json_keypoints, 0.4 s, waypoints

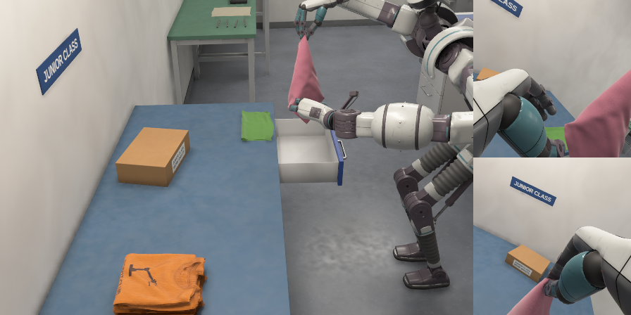R 642 120 1288, 31 18 -93, 95 0 32, 0, tips 21 50 154, 25 65 155, 7 60 154. L 637 333 1085, -5 -91 -42, -96 15 -22, 46, tips 22 -24 153, 30 -91 154, 6 -90 154. Base. Camera 835 2038 1892, 4 -86 -51, -100 -2 -4
{"right": {"points": [604.3, 99.1, 1400.1, 632.1, 120.2, 1284.8, 651.0, 120.2, 1291.2], "thumb": [20.8, 49.8, 153.8], "index": [25.4, 65.3, 155.2], "middle": [6.5, 59.8, 153.9]}, "left": {"points": [642.7, 441.4, 1135.7, 605.4, 337.6, 1078.0, 668.9, 327.7, 1092.5], "thumb": [21.7, -24.5, 152.8], "index": [29.6, -91.1, 154.4], "middle": [6.3, -90.4, 154.1]}, "base": [0.0, 0.0, 0.000]}

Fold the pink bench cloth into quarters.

{"right": {"points": [603.3, 99.0, 1399.8, 631.1, 120.0, 1284.5, 650.1, 120.1, 1290.8], "thumb": [24.8, 78.8, 142.0], "index": [28.3, 45.0, 146.4], "middle": [6.5, 52.5, 150.3]}, "left": {"points": [642.9, 438.5, 1124.9, 605.0, 333.2, 1070.8, 668.2, 323.7, 1084.5], "thumb": [21.6, -24.6, 152.8], "index": [29.4, -90.5, 154.1], "middle": [6.3, -90.6, 154.2]}, "base": [-0.5, 0.2, 0.000]}
